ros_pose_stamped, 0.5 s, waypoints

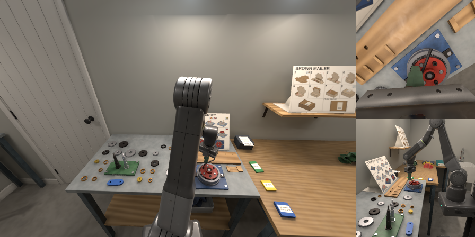R 441 -238 942, 0 0 -100, -66 -75 0, 0. Base. Camera -77 -10 1553, 87 -8 -49, -9 -100 0
pose: {position: {x: 0.4414, y: -0.2376, z: 0.9416}, orientation: {x: -0.936, y: 0.352, z: 0.001, w: 0.002}}
gripper: {position: 0.0000}
base: {forward: 0.0000, left: 0.0000, turn_left: 0.000}

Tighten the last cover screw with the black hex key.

pose: {position: {x: 0.3773, y: -0.2073, z: 0.9416}, orientation: {x: -0.936, y: 0.352, z: -0.001, w: 0.001}}
base: {forward: 0.0001, left: 0.0001, turn_left: 0.000}
